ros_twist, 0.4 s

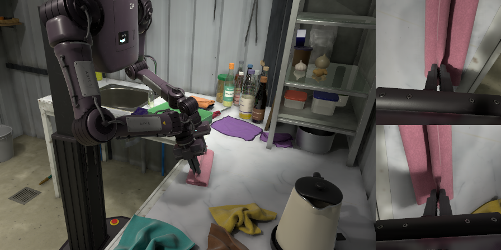R 406 1 47, 37 3 -93, 93 7 37, 4. L 394 179 45, 37 3 -93, -93 -7 -37, 4. Camera 589 -929 676, -22 88 -42, 96 26 5

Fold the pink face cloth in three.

right_twist: {linear: {x: -0.019, y: -0.003, z: -0.023}, angular: {x: 0.01, y: -0.12, z: 0.01}}
right_gripper: {position: 0.000}
left_twist: {linear: {x: -0.020, y: -0.001, z: -0.023}, angular: {x: 0.01, y: -0.13, z: 0.00}}
left_gripper: {position: 0.000}
